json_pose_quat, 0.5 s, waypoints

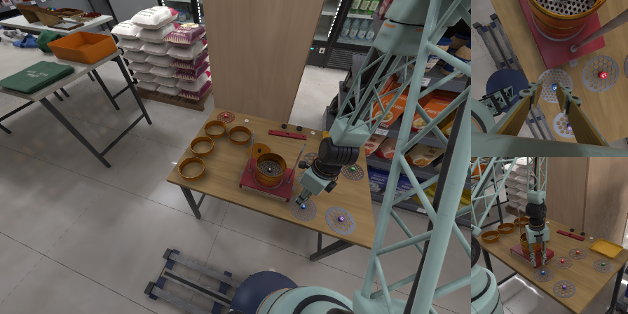R 480 61 99, -1 1 -100, 87 -50 -2, 40. Base. Camera 51 235 854, 58 21 -79, 34 -94 0
{"arm": {"position": [0.480, 0.061, 0.099], "rotation": [0.008, -0.865, -0.502, 0.001], "gripper": 0.040}, "base": [0.000, 0.000, 0.000]}

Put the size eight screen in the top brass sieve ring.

{"arm": {"position": [0.489, 0.033, 0.058], "rotation": [0.000, -0.865, -0.501, 0.000]}}
